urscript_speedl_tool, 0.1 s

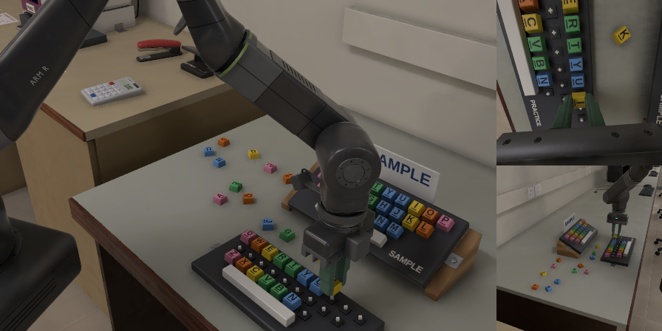R 134 595 613, 0 100 0, 74 0 67, 20. Base. Camera 654, 0 53 85, 100 0 0

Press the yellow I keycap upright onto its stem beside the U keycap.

speedl(in_tool([0.000, 0.000, 0.000, 0.00, 0.00, 0.00]), a=5)
rq_move(254)
set_base([0.000, 0.000, 0.00])
